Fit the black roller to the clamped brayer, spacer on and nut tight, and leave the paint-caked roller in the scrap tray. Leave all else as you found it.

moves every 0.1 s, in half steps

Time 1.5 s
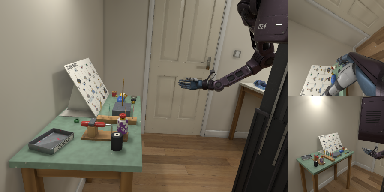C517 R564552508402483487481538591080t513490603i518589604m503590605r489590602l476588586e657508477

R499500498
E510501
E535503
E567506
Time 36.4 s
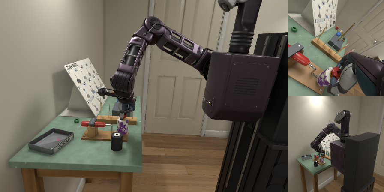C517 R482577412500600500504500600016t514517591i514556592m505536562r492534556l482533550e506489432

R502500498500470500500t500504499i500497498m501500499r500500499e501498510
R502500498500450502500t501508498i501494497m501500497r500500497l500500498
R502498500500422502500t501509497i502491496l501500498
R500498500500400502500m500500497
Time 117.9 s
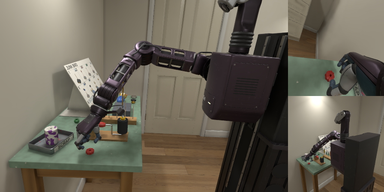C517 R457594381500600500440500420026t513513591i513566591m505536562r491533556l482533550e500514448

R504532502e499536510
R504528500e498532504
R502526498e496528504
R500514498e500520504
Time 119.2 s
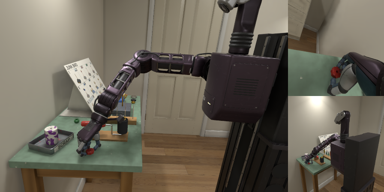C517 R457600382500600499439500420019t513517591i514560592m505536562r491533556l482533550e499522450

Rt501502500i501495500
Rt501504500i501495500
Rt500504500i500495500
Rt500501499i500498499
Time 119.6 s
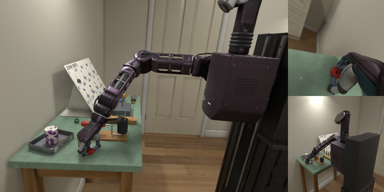C517 R457601381500600499439500420014t514519591i514555592m505536562r491533556l482533550e499522450

Rt500503499i501496498m500500499r500501498l500500499
Rt500506498i501494497m500500497r500500497l500500498
Ri501494497
R502494498t500507498i501492497m500500497r500500498l501500498
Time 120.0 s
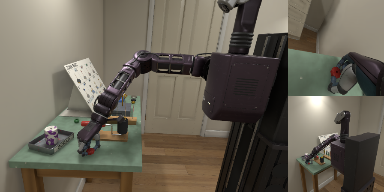C517 R457601381500600499440500420013t514520591i515555592m505536559r491533553l482533548e499522450

R502484498t500506498m500500497r500500498l501501498e501498508
R504472500500496500500r500500498e502498518
R504464502500490500500e503500524
R509456509502478500500m500500497r500500498l500500498e505498532
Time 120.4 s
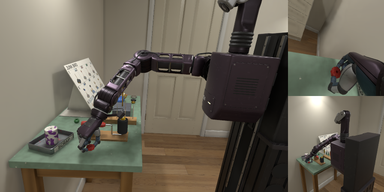C517 R457596382500600499443500418012t514521591i515556592m505536557r492534551l482534546e500522452

R514452515502468500500e508496537
R521450522500460500500e511498545
R525452523500458500500m500501498r500501498l500500498
R527458527500456500500
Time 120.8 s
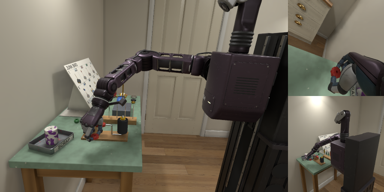C517 R461586386500600500465500406013t514521591i515556592m505537554r492534549l482534544e502521460

R527462527500456500500
R527466529500456500500
R527468529500456500500r500501499l500501500
R529472529500456500500
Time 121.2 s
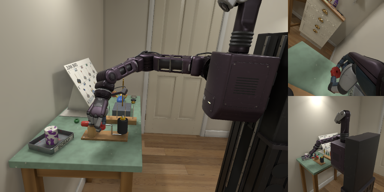C517 R466580392500600500493499400013t514521591i515556592m505537553r492535548l482534543e504523466

R529474529500456500500
R530474531502456500500
R530474531502456500500e506494513
R530476533502456500500e505488511
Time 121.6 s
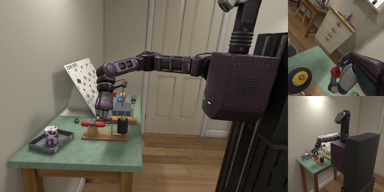C517 R471576398499600500521500402013t514521591i515556592m505537553r492535547l482535543e506524470

R530478533500456500500e503486510
R532478535500456500500e503488512
R534482536502456498500e507494513
R537484540502458498500
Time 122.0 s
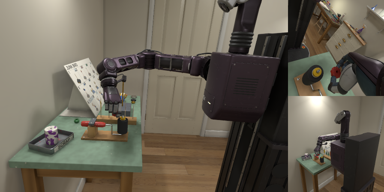C517 R477572405500600499548500412013t514521591i515556592m505537553r492535547l482535543e507522473

R539490540502460500500
R534500536500464500500
R525510525500472500500
R513514513502484498500
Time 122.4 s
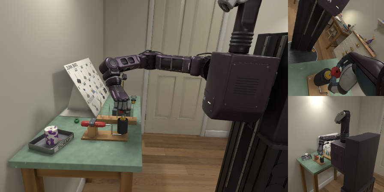C517 R482572412500600499565500424013t514521591i515556592m505537553r492535547l482535543e509523476

R506508503502492500500
hold
hold
R502500498
R502504498
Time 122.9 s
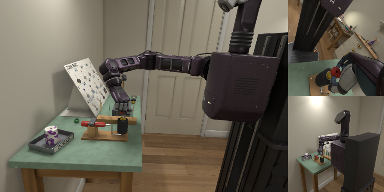C517 R482573412500600500567500426013t514521591i515556592m505537553r492535547l482535543e508523476

R502508498
R502510498
R502510498
R502510498
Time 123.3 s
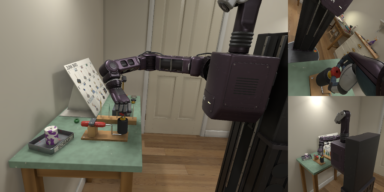C517 R482575412500600500567500426013t514521591i515556592m505537553r492535547l482535543e508524476

R502510498
hold
R500498498
R500494500
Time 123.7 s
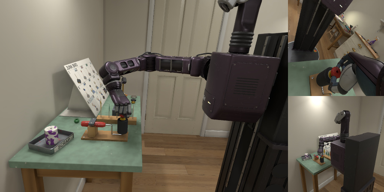C517 R482576411500600500567500426013t514521591i514556592m505537553r492535547l482535543e508525475

hold
hold
hold
hold
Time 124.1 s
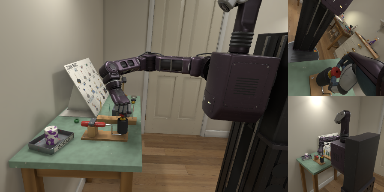C517 R482575412500600500567500426013t514521591i514556592m505537553r492535547l482535543e508525476

R500500500500508500500t501506497i502490495r500501499
R500502500500516500500t501508497i502487494
R500502500500534500500t501509497e513480523
R500502500502552500500
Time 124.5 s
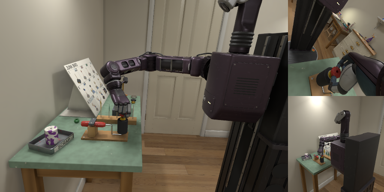C517 R482576412500600500560500420012t514521591i514556592m505537553r492536547l482535543e509524477

R500500502502580500500
R500500502500602500500
R500500502498612502500
R500500502498610502500
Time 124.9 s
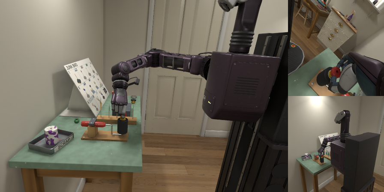C517 R482576412500600501505501400012t514522591i514556592m505537553r492536547l482535543e516520487

R500498502498600500500
R502498502498592500500e515452508
R502500502498588500500
R504500502498594500500
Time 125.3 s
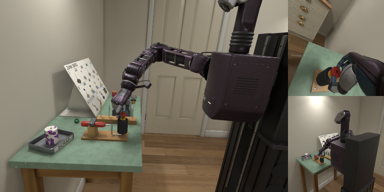C517 R482576412500600501447501415012t514521591i514556592m505537553r492536547l482535543e520512490

R502500502498602500500
R502498502498612502500e470520469
R502498500500618502500e454500445
R504500498500618502500e442462414
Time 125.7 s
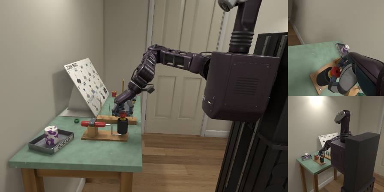C517 R482576412501600500405501468012t515521591i514556592m505537553r492536547l482535543e515515485

R504500498500620500500e440420380
R504500498500620500500e451384350
R502500500502620502500e468384341
R502498500504620502500e485410347
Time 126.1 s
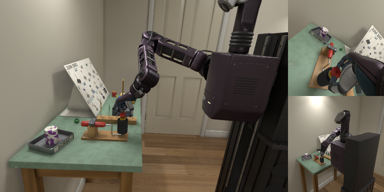C517 R482576412500600499410501543012t514521591i514555592m505537553r492536547l482535543e506497461

R502498500502620500500e495440368
R502500500502620500500e501462385
R502500498500618500500e504478407
R502500498500606500500e504492427
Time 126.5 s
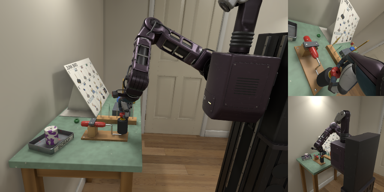C517 R483576412499600500465500594013t514521591i514555592m505537553r492536547l482535543e506489439

R502500498500590500500e502498447
R500500498500558498500
hold
hold
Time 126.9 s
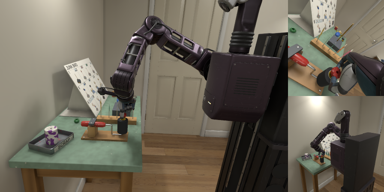C517 R483576412500600500507500600013t513521591i514555592m505537553r492536547l482535543e506489432

R502500498500500500500
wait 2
R500500498500498500500t501506497i502492497
R500500498500494500500t500502499i500498499
R500500498500480500500t500498500i500501500
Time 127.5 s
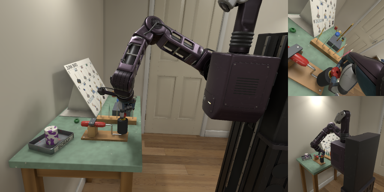C517 R483576412500600500506500600013t513521591i515556592m505537553r492536547l482535543e506489432

R500500500500460500500t499496500i499503500
R500500500500428500500t499493500i499507500m500500501r500500501l500500501
R502500500500400500500t499493500i499508499m500499505r500499503
R502498500500384500500t501498499i500505499m500500505l501498504e511476549
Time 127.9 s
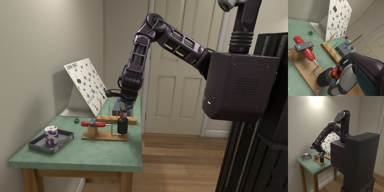C517 R482576412500600500466500594023t512514591i513563592m505537555r492536548l481535544e508485434

R502498500500380500500i500501499m500500505r500498505l500499503e506490576
R502500500500378500500m500500505r500500504l501498503e502514606
R500500498500378500500t500501500i500499500r500500503l501499502e507522618
R502500498498380500500r500500502l501499502e515538635
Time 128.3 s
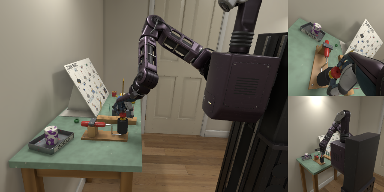C517 R482576412501600500409500542023t514515590i513564591m505537561r492535553l482532548e509486451

R500498498498378500500m500500501e527558652
R502500500498378500500r500500502l500500501e538580659
R498500500498378502500e546586642
R498500500500380500500r500500501l500500501e543550598
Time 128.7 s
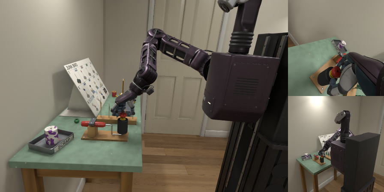C517 R483576412501600500406501466022t513515590i514563591m505537562r492534555l482532549e514498478

R500500498500386500500r500499501
R498498496498410500500l500501501e515450492
R498498496496440500500
R498498498498460500500e497440456
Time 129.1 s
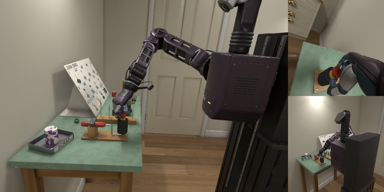C517 R483576412500600501443501418022t513515590i514563591m505537562r492534556l482533550e518494480

R498498500498468500500e497470474
R496498500500468502500
R498500498500468502500
R502500500500466500500
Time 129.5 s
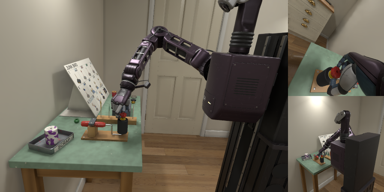C517 R482576412500600500461500408022t513515590i514563591m505537562r492534556l482533550e518495481

R502500500502448500500
R502498498502424500500
R502500498500404500500e475584495
R502500498498390500500
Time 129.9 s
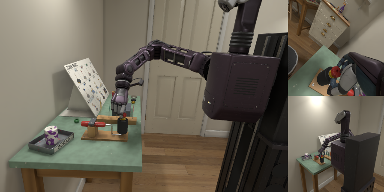C517 R482576412500600501503501400022t513515590i514563591m505537562r492534556l482533550e516511485

R502500496498388500500
R502498496500402500500e457528440
R502500496500428500500
R502500498502460502500
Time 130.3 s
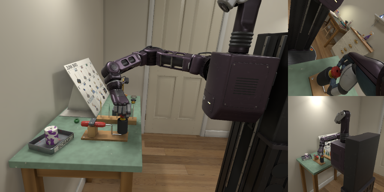C517 R482576412500600499561499421022t513515590i514563591m505537562r492534556l482533550e509517476

hold
hold
hold
R502498498500502500500t500503500i500497500
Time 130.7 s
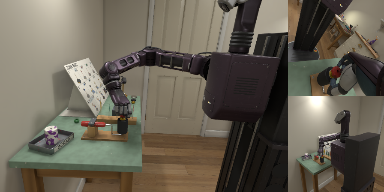C517 R482576412500600500567500425022t513515590i514563591m505537562r492534556l482533550e508518474

Rt501504500i501495500
R502498498500504500500t501505500
R502500498500504500500i501495500
R502500498500508500500i499500500
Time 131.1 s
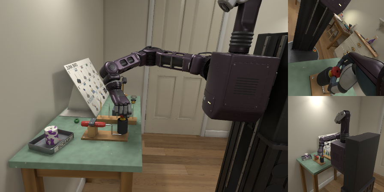C517 R482576412500600500565500424015t514520591i514559592m505537562r492534556l482533550e508517475

R502500500500512500500t500502500i499501500
R502500500500530500500t500499500i500499500
R500500500500550500500t500502499i501494498m500500499r500500499l500500499e522486534
R500500498500578500500t501505498i502490497m500500497r500500497l500500498
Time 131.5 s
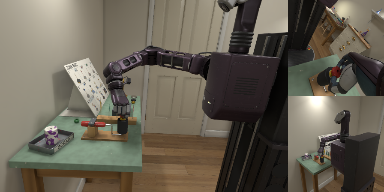C517 R482576412500600500546500411014t514521590i514558591m505537562r492534555l482533550e510517478

R500498500500600500500t501508497i502489496
R500498500500608500500m500500497r500500497l501500498e541442542
R500498500500606502500t501509497i501490496m500500497l501500498
R500498500500588502500i501489496r500500498
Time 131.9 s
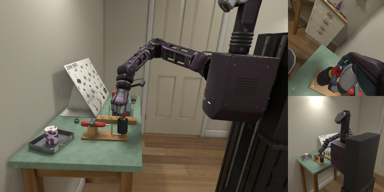C517 R482577412500600501481501402012t514522590i514557591m505537557r492533552l483533547e517507485

R500498498498564500500m500500497r500500498l500500498
R500498500498548500500r500500498l500500498
R500498500500540500500m500500498r500500498e499432456
R504498500500538498500i502490496m500500498r500500498l500500498
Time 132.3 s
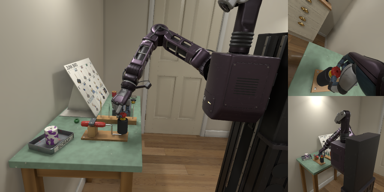C517 R482576412500600501451500413012t515522590i514556592m505537555r492533550l482533545e517491478

R502500500500538498500
R502500500500554500500
R502500500502584500500m500501499r499501499l500501499e493572531
R500498500500608502500
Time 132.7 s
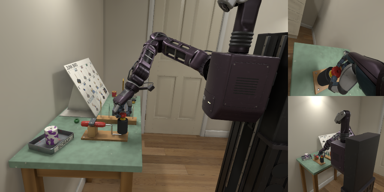C517 R482576412501600500420501439012t514522590i515557592m505537553r492534548l482534543e518499484

R500498500500620502500e462538466
R500498500500620502500e452508431
R502500500500620500500r500501499l500501499e450464393
R502500498500620500500e457432364
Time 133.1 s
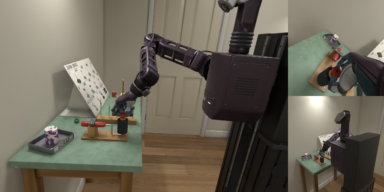C517 R482576412501600499401501511012t515522590i515556592m505538553r491535547l482535543e510502473

R502500500502620500500e473414346
R502500500502620500500e487424346
R502498500502620500500e499444361
R502498500502620500500e505464381
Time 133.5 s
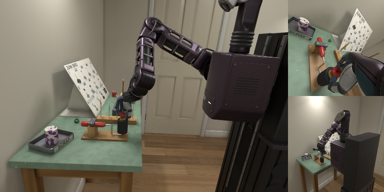C517 R483576412500600500437500577013t515522590i515556591m505538553r491535547l482535542e507488446

R500500500500620500500e502490409
R500500500500610500500
R502500500500592500500e491520471
R502500500500564498500e494514483
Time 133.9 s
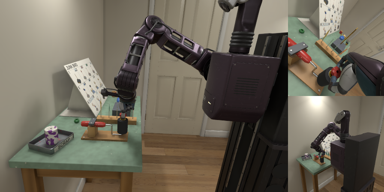C517 R483576412499600501499499600013t514522590i515556591m505538553r492535547l482535542e506488433

hold
R500500500498510500500
hold
hold
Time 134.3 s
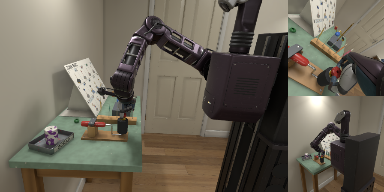C517 R483576412499600500507500600013t514522590i515556591m505538553r491535547l482535542e506489432

R502500500500498498500t501507498i501493497r500501500
R502500500500494498500t500502499i500497499
R502500502500480498500t500499500i500501500r500499500
R500500502498460500500t500497500i500503500r500499500e502494516
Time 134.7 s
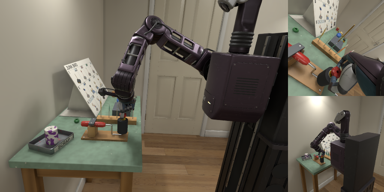C517 R483576412500600500500500600014t514521591i515557592m505538553r492535547l482535542e506489432

R500500502498428500500t499495500i500505500
R500500500500400500500t498494500i499506499m500499504r500500503l501498502
R502498500500384500500t499495500i499504500m500500505r500499503l500498505
R504498498500378500500m500500505r500499506l500499503e510486569
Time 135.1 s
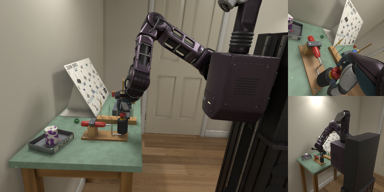C517 R482576412500600500440500580023t513514591i514563591m505537557r492534550l482533546e508485437

R504498498500378500500t500501500m500500505l500499505e503510604
R500500500498380500500m500499504e507524620
R500500498498380500500m500499503r500500502e513540637
R500500498498378500500e525560652
